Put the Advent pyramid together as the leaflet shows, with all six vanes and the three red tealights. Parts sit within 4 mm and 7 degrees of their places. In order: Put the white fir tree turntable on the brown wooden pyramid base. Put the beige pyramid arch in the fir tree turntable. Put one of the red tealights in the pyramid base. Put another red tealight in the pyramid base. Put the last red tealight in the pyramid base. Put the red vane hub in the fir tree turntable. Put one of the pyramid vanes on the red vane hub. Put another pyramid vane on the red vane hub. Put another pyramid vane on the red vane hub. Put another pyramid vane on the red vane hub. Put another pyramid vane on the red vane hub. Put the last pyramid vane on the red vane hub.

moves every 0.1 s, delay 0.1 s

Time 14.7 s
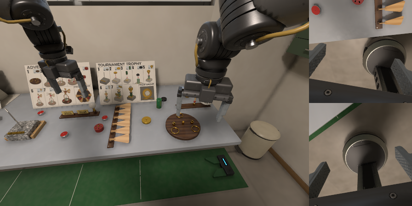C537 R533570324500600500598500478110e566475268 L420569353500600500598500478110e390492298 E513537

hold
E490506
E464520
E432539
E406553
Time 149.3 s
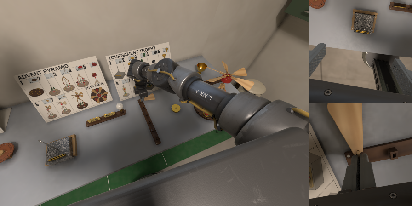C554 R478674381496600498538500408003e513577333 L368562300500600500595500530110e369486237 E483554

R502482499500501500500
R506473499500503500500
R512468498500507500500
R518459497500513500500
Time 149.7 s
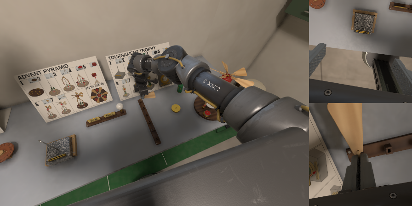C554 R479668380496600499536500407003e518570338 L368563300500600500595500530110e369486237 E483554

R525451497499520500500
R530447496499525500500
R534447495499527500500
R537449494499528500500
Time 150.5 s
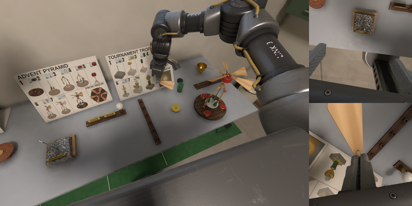C554 R504628377495600502471501404003e559538350 L368562300500600500595500530110e369486237 E483554

R550462492499529499500e546465488
R552465492499529500500e547467484
R554468492499529500500e547472482
R556470492499529500500e547476479
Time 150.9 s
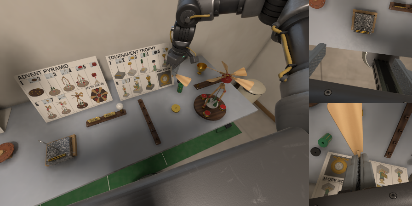C554 R527610374496600504431501427003e579524345 L368562300500600500595500530110e369486237 E483554

R558473491499529500500e546478476
R559478491499529500500e547486475
R560481491499529499500e546492474
R562485491499529499500e543492471
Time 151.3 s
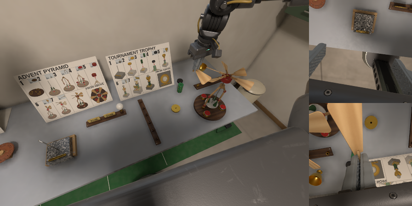C554 R551599371498600505408500461003e599516335 L368563300500600500595500530110e369486237 E483554

R562489491500528499500e540496471
R562494491500527500500e541506472
R560501491499525500500e538513474
R551510493499520499500
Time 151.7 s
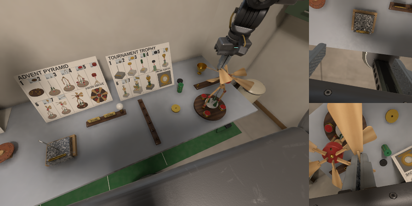C554 R573595368499600505400500495003e617515323 L368563300500600500595500530110e369486237 E483554

R539516495500513499500
R523520497500507499500
R510520498
R502513500
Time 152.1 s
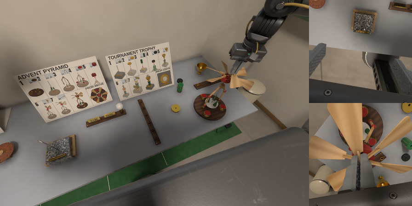C554 R590602365501600504401500517003e627522316 L368562300500600500595500530110e369486237 E483554

hold
hold
R500499499
R500500499
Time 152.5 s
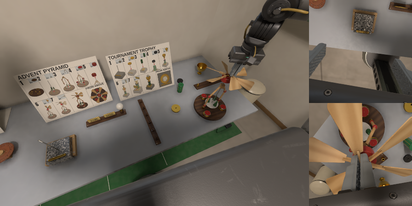C554 R591604365501600505401500517003e628523317 L368562300500600500595500530110e369486237 E483554

R499505500
R498510501
R499512501
R500510501
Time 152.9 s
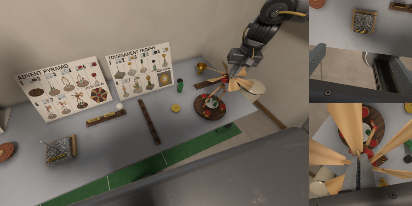C554 R590607365501600504401500517003e628524317 L368562300500600500595500530110e369486237 E483554

R500506500
hold
R500500500
hold
R500500500
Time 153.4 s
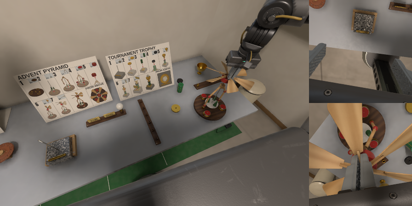C554 R590609365501600505401500517003e628525318 L368562300500600500595500530110e369486237 E483554

R500504500500499500500
R501508500500497500500
R501507500500494500500
R501503499500492500500
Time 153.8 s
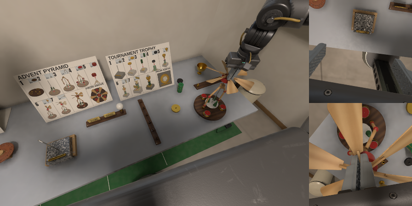C554 R590610365501600504401500515003e628526318 L368562300500600500595500530110e369486237 E483554

R501500499
R501499499500500500500
R500498500500503499500
R499497500500505499500
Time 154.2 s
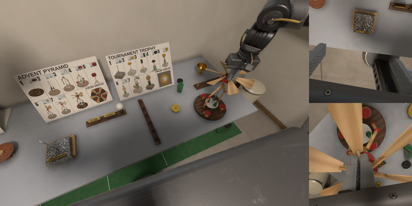C554 R591611365501600504400500509003e628527318 L368562300500600500595500530110e369486237 E483554

hold
R500499500500501500510
hold
hold
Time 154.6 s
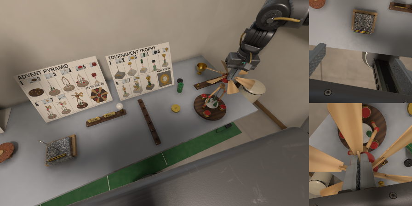C554 R591611365502600504401501513004e628526318 L368562300500600500595500530110e369486237 E483554

hold
hold
hold
hold
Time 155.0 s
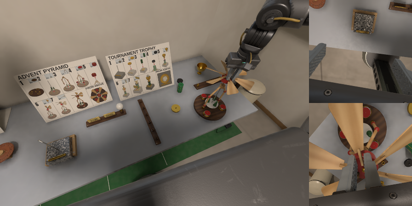C554 R591611365502600504401501513013e628526318 L368562300500600500595500530110e369486237 E483554

hold
R500489499e499492498
R499476499e499486496
R498463498e499482494
R498458492500498500509e500481491
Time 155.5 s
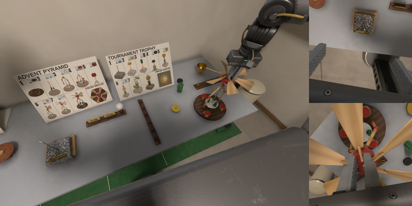C554 R591608365502600505401501513013e627523317 L368562300500600500595500530110e369486237 E483554

R494465477499491500500e505481485
R489477460498485500516e508484481
R487486451498482500500e511488479
R487490449498481500508e510491480
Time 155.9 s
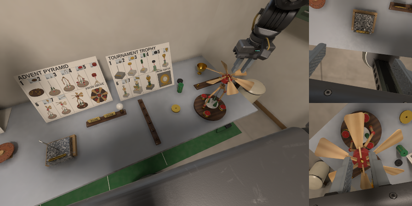C554 R588592356501600504400501501029e630516311 L368563300500600500595500530110e369486237 E483554

R486491450497481500500e509492482
R486492452497482500503e507494485
R489494462497486500500e506496489
R493496472498490500500e504497492
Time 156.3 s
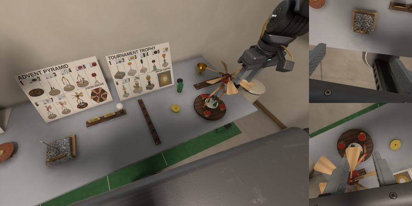C554 R582588336500600502403501475040e634513304 L368562300500600500595500530110e369486237 E483554

R496498485498494500500
hold
hold
hold
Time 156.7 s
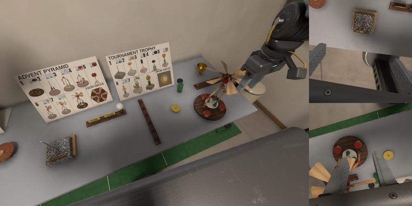C554 R580587329501600501406501465040e634512302 L368562300500600500595500530110e369486237 E483554

hold
hold
hold
hold
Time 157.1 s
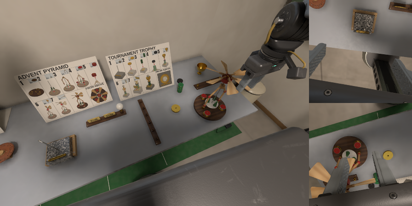C554 R580587329501600500406501466040e634512302 L368563300500600500595500530110e369486237 E483554

R499500500
hold
hold
hold
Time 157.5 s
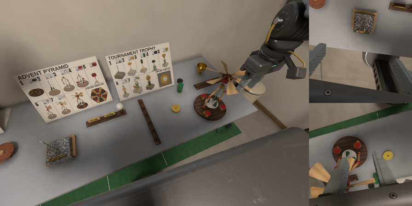C554 R580587329501600500406501466040e634512302 L368563300500600500595500530110e369486237 E483554

hold
hold
hold
hold
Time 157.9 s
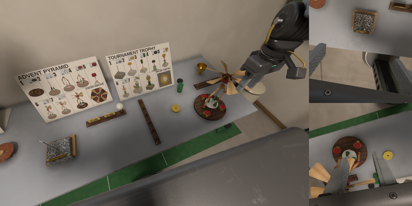C554 R580587329501600500406501466040e634512302 L368563300500600500595500530110e369486237 E483554

hold
hold
hold
hold
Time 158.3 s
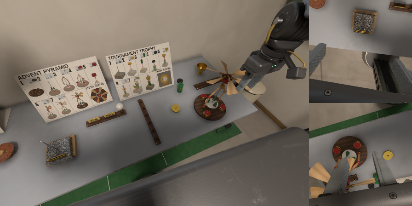C554 R580587329501600500406501466040e634512302 L368563300500600500595500530110e369486237 E483554

done
